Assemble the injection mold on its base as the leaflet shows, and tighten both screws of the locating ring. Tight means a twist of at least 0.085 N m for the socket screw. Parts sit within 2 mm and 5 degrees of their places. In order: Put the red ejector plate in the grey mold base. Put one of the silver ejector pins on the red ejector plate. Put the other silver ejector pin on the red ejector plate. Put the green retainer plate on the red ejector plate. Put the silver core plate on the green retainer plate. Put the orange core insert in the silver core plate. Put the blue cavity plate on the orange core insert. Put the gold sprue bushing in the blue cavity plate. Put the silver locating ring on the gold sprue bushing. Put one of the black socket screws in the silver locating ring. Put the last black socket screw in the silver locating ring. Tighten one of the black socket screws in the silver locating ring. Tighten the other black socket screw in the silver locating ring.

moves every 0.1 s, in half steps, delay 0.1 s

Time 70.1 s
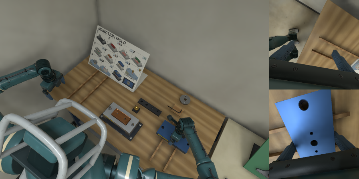C558 R584754324500600500559500581100e591681251 L409721378500600501536499593110e345677340

R461440515
R435424520
R420426525
R416434526e502474546
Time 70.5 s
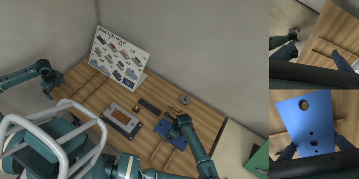C558 R576745326500600499559501581100e591680253 L409721378500600501536499593110e345677340

R416438526e501468556
R416438526e498460561
R410448526
R406458527
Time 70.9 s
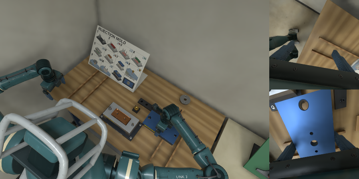C558 R558733332500600499559501581100e592674265 L409722378500600501536499593110e345677340

R402476529
R400486529
R400492529e467464594
R400492529e457462595
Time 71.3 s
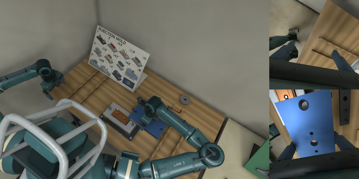C558 R537728338500600499559500581100e588666283 L409721379500600501536499593110e345677340

R399492532e448466596
R401492531e443476591
R407492529e438484584
R416494526e443488571
